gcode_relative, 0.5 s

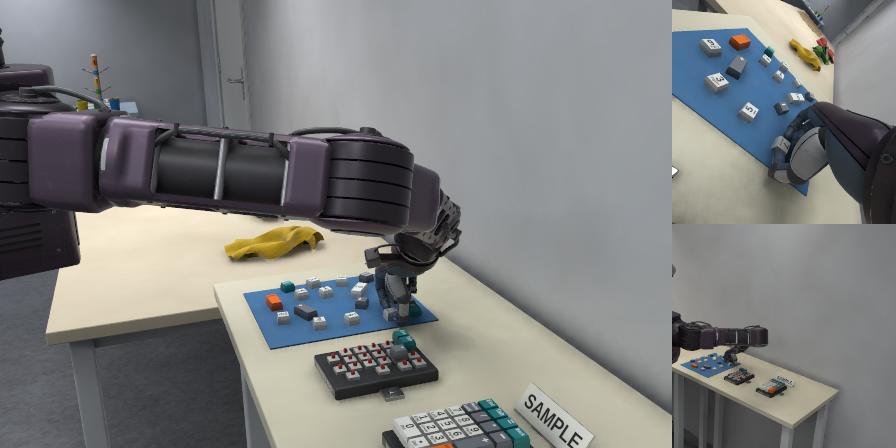R 529 -99 2, 0 0 -100, 23 97 0, 12, tips 14 22 91, 14 57 92, 5 37 62, -8 33 56, -18 33 50. Base. Camera -20 -859 428, 50 82 -29, 85 -53 -4

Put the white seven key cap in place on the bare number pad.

G91 G1 X0.0 Y0.0 Z0.0 A0.0 B0.0 C0.0 S4.3
M100 (thumb) 0.0 3.6 0.1
M100 (index) 0.5 -5.4 -0.5
